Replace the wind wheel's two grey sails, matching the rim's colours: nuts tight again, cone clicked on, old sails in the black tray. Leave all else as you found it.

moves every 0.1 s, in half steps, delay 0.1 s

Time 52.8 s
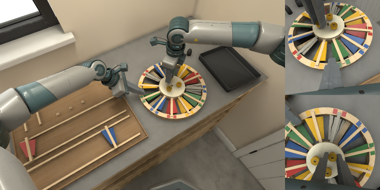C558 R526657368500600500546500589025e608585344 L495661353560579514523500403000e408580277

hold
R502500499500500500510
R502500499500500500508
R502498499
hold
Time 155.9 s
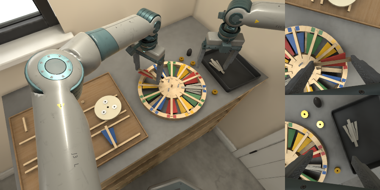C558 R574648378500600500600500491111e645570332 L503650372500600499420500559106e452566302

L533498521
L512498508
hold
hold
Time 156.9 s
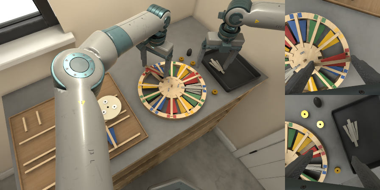C558 R574648378500600500600500491111e645569332 L509650376500600500418500558106e462569306

L497498497
hold
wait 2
L498514496507500495500
L500528496511500491500
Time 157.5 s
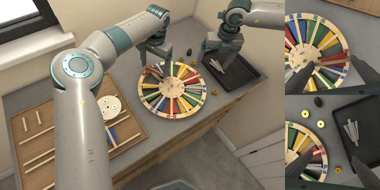C558 R573648378500600500600500491111e645569332 L509650376500600500418500558106e461569305

L500540496514500487500
R497498497 L499540498513500486500e460522493
L499536498
L499528498
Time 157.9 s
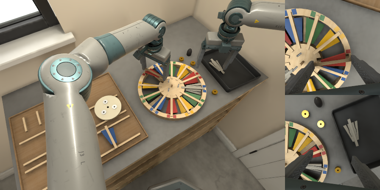C558 R573648378500600500600500491111e645569332 L509656376506600507418501558106e454571304

L501520497502500499500
L501512497
L501506497
L498504496
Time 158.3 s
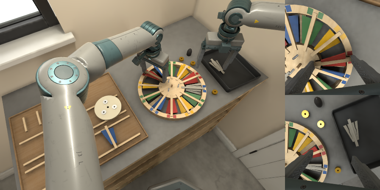C558 R573648378500600500600500491111e645569332 L509661376508599509419502558106e453573304

hold
L497500497
hold
L496500500
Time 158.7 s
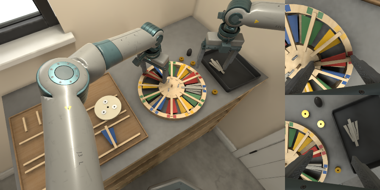C558 R573648378500600500600500491111e645569332 L509661376508599509419501558106e453574304

hold
hold
L497500497503500501500
L497502497
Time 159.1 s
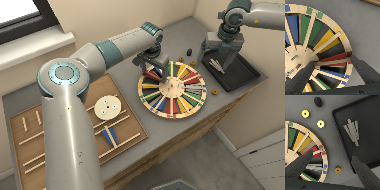C558 R573648378500600500600500491111e645569332 L509661376508599509418501558106e453574304

hold
L497500497501500502500
L496500495
hold
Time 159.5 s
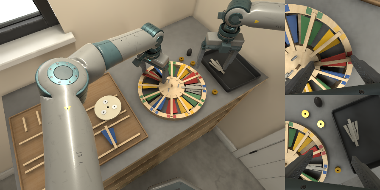C558 R573648378500600500600500491111e645569332 L509661376507599510419500558106e452573304

L496502495
L496502495
L496502495494498502500
L497504497491498504500
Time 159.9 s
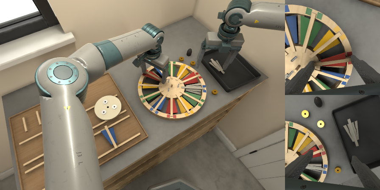C558 R573648378500600500600500491111e645569332 L509661376507599511419499558106e452573304

L497506497490500507500
L499506498491500508500
L499502498491500508500
L499502498491500508500
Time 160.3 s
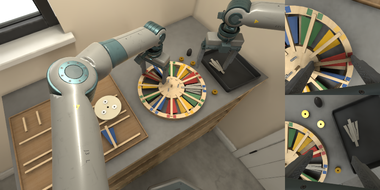C558 R573648378500600500600500491111e645569332 L508663376503600504419500558106e457575305

L499500498493500505500
hold
hold
hold
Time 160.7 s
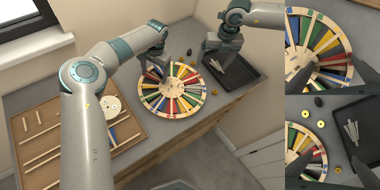C558 R573648378500600500600500491111e645569332 L508663376500600500418500558106e462576307

L499498498500500500510
R499498498 L499498498500500500506
hold
hold
L498492496
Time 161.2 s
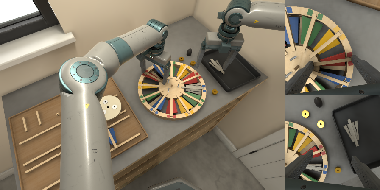C558 R573648378500600500600500491111e645569332 L508663376500600500418500558112e462576307

L498484496
L498468496
L498452496
L499444498e507472497
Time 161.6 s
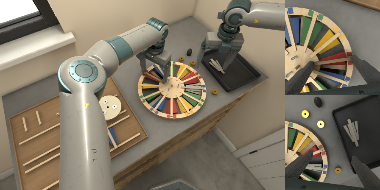C558 R573648378500600500600500491111e645569332 L508661376500600500419500558112e462575307

L498448496
L498462496
L499478498
hold
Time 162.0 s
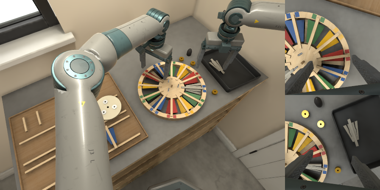C558 R573648378500600500600500491111e645569332 L508652376500600500418500558112e461570306

hold
L498498496
hold
R491498489 L490498482500502500506
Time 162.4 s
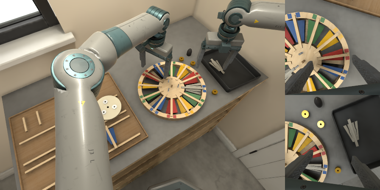C558 R573648378500600500600500491111e645569332 L508651376500600500418500558112e462569306

R477500477 L477496462500506500500
R456504458 L456496434500510500500
R434508437e467494514 L438496407500514500500e397468459
R425512428e459494516 L425496386500518500500e381464447
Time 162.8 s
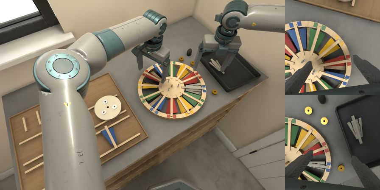C558 R567649372500600500600500491111e642569333 L503651367499600500422499562118e450565301

R425512428 L419496374500520500500e380466439
R439510439 L418496370499520498500e382476433
R453506453 L418496372497520499500
R471504469 L418498372497520499500
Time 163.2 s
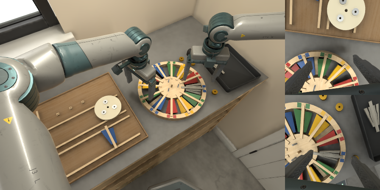C558 R556651362500600500600500491111e637568335 L490651348500600501429499570118e433560293

L418500372498522501500
R495500493 L418502372498522501500e401494412
L418504372498522501500e408498409
L422504375498520501500e414502406
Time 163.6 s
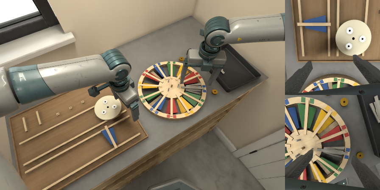C558 R554651359500600500600500491111e634568336 L476651326500600501438499579118e414558277

L426506384498518501500e424508409
L437504401498516501500
L452504425498512501500
L470502452
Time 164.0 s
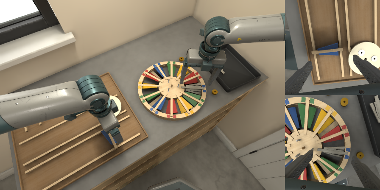C558 R554651359500600500600500491111e634568336 L463652305500600501448499585118e397559257

L485500476
L496498491498502501500
L501498497
hold
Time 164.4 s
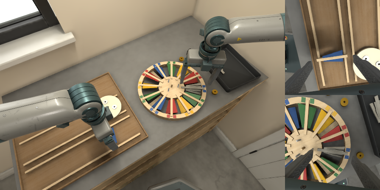C558 R554651359500600500600500491111e634568336 L461653302500600501450499586118e395559254

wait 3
L502498499
hold
hold
R501514497 L502516499500500500497
R502532499 L504532500
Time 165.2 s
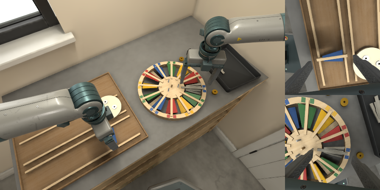C558 R554651359500600500600500491111e634568336 L461653302500600500450500586118e396559255

R502540499 L504544498
R500536500 L504544498
R501530497 L503538497
R501526497 L503532497
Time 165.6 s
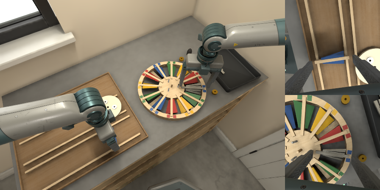C558 R554659359500600500600500491111e634572337 L462661302500600500450500586115e396564257

R501524497
R501524497 L501508497
R501516497
hold
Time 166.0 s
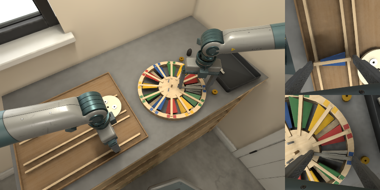C558 R554663359500600500600500491111e634574338 L462663302500600500450500586115e396566258

hold
R500500500500498500489
hold
hold
hold
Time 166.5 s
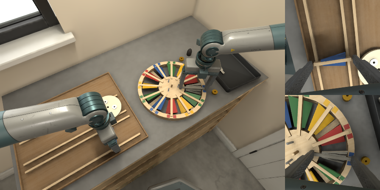C558 R554663359500600500600500491106e634575338 L462664302500600500450500586115e396566258

R502498499500500500493
R502490499502500499504
R502478499
R502460499
R502450499
R514442503497496499500e508470492
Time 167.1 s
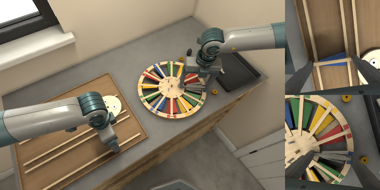C558 R554659360500600500600500491106e634572337 L462664302500600500450500586115e396566258

R533444510493492499500e515470489
R568456525488482497500e535488485
R602476539482474495500e545504483
R628492549480466493500
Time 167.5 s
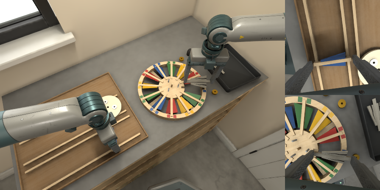C558 R559651361501600497600499496106e637568335 L462664302500600500450500586115e396566258

R639500553478464494500
R641502554476462495500
R641502554476464495500 L499498498
R634502553476466495500e504518500
